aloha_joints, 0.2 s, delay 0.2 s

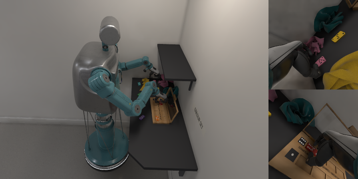R joints 44 -2 -65 81 -1 -81 64, 488 58 13, 0 0 -100, 100 3 0, 18, tips 17 24 107, 17 70 108, 6 44 69. L joints 5 27 9 112 25 -74 -2, 456 386 42, 0 10 -99, -100 4 0, 23, tips 16 -20 106, 17 -72 107, 6 -44 74. Torso joints 308. Base. Camera 262 -981 961, 0 79 -61, 100 2 3
[0.090, 0.475, 0.158, 1.949, 0.428, -1.299, -0.040, 0.24, 0.016, -0.020, 0.106, 0.017, -0.072, 0.107, 0.006, -0.044, 0.074, 0.761, -0.028, -1.132, 1.411, -0.014, -1.419, 1.113, 0.18, 0.017, 0.024, 0.107, 0.017, 0.070, 0.108, 0.006, 0.044, 0.069, 0.308, 0.000, 0.000, 0.000]

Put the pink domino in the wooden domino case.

[0.090, 0.475, 0.158, 1.950, 0.427, -1.299, -0.039, 0.24, 0.016, -0.020, 0.106, 0.017, -0.073, 0.107, 0.006, -0.044, 0.075, 0.769, -0.021, -1.118, 1.464, -0.003, -1.469, 1.098, 0.19, 0.016, 0.024, 0.107, 0.017, 0.070, 0.108, 0.006, 0.044, 0.073, 0.308, 0.000, 0.000, 0.000]
